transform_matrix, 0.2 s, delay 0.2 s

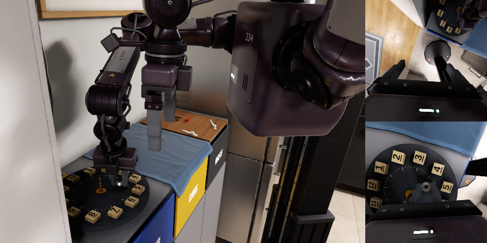R 433 -75 59, -5 -24 -97, -98 21 0, 23. L 329 161 342, 0 0 -100, -28 -96 0, 110. Base. Camera 365 605 553, -14 -90 -40, -99 14 5
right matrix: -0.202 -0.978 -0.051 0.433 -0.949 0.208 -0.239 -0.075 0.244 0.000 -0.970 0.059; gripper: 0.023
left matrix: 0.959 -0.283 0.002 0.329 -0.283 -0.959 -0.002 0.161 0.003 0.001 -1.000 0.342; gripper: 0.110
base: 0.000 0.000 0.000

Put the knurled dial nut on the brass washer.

right matrix: -0.193 -0.978 -0.078 0.433 -0.905 0.208 -0.372 -0.073 0.380 -0.002 -0.925 0.054; gripper: 0.015
left matrix: 0.959 -0.283 0.001 0.329 -0.283 -0.959 -0.001 0.161 0.002 0.001 -1.000 0.342
